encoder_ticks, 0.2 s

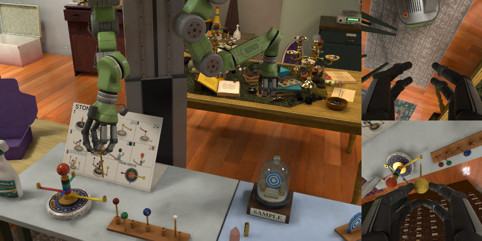R joints -2 -36 65 84 25 -124 2, 448 -261 256, 23 -29 -93, 79 62 0, 26, tips 18 -22 146, 18 20 146, -18 8 142, -18 -8 142. L joints 102 -35 53 91 126 141 13, 22 480 195, 0 0 -100, -98 18 0, 40, tips 18 28 147, 18 -28 147, -18 -28 147, -18 28 146. Torso joints 804. Base. Camera 1429 -202 847, -87 18 -46, 20 98 0
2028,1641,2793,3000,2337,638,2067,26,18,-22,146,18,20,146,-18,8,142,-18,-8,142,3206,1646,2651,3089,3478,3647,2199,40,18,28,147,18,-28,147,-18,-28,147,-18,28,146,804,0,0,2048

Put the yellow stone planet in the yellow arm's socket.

2031,1650,2737,2994,2292,720,2033,12,18,-14,144,18,8,142,-18,8,142,-18,-8,142,3205,1646,2651,3089,3478,3647,2200,40,18,28,147,18,-28,146,-18,-28,146,-18,28,146,804,0,0,2048
